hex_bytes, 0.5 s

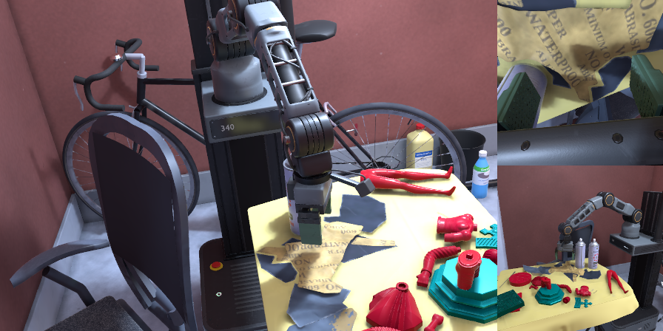R 57 605 860, 0 100 -1, -29 -1 -96, 94. Camera 1486, -6 47 88, 99 13 0

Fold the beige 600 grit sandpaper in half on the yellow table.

866778B21800800800000
